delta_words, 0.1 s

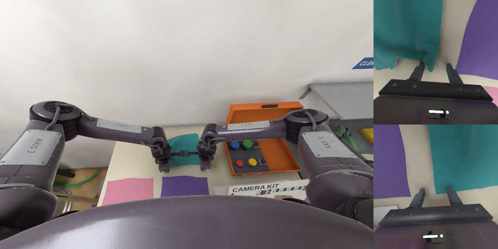R 89 715 235, 0 100 0, -6 0 100, 55. L -112 716 222, 0 100 0, 6 0 -100, 56. Base. Head -3 54. Camera 735, 0 82 58, 100 0 0

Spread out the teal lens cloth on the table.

R right 1 near 8 tipaway 0 L near 8 open 1 B500500500 E500500
